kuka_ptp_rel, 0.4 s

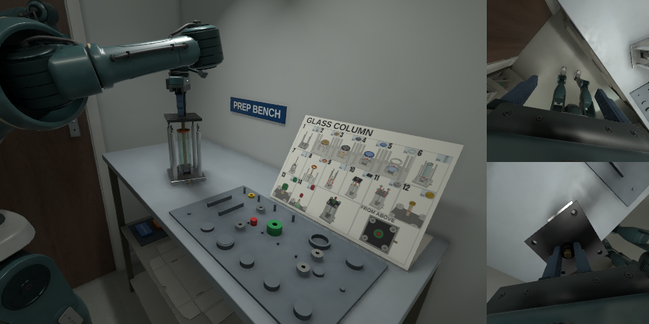R joints 107 44 -101 87 -78 92 -62, 513 -245 255, 0 0 -100, -97 -24 0, 24. L joints 109 39 -82 108 -69 104 -107, 393 137 338, 0 0 -100, 0 -100 0, 110. Torso joints 488. Base. Camera -299 -676 412, 91 22 -36, 25 -97 3

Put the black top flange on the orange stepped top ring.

R: PTP_REL {A1 -1.07, A2 0.13, A3 -0.28, A4 0.35, A5 -0.72, A6 -1.11, A7 0.14}
R: GRIP(0.1)
